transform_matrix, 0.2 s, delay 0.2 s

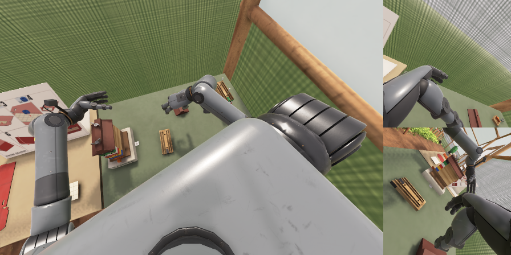R 441 -169 141, 35 3 -94, 31 94 15, 71, tips 16 3 123, 28 90 125, 6 91 125, -13 40 67. L 616 88 211, -9 -91 -40, -97 -2 25, 96, tips 17 13 122, 29 -106 123, 6 -107 125, -18 -107 121. Base. Camera 100 -34 692, 35 -24 -91, -57 -83 0
right matrix: -0.884 0.312 0.347 0.441 0.345 0.938 0.034 -0.169 -0.315 0.150 -0.937 0.141; gripper: 0.071; thumb: 0.016 0.003 0.123; index: 0.028 0.090 0.125; middle: 0.006 0.091 0.125; ring: -0.013 0.040 0.067
left matrix: 0.239 -0.967 -0.085 0.616 -0.404 -0.019 -0.915 0.088 0.883 0.253 -0.395 0.211; gripper: 0.096; thumb: 0.017 0.013 0.122; index: 0.029 -0.106 0.123; middle: 0.006 -0.107 0.125; ring: -0.018 -0.107 0.121
base: 0.000 0.000 0.000

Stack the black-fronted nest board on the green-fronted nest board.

right matrix: -0.928 0.365 0.080 0.397 0.367 0.930 0.022 -0.081 -0.066 0.049 -0.997 0.096; gripper: 0.072; thumb: 0.017 0.003 0.123; index: 0.028 0.091 0.125; ring: -0.013 0.040 0.066
left matrix: 0.239 -0.967 -0.086 0.616 -0.403 -0.019 -0.915 0.088 0.883 0.254 -0.395 0.211
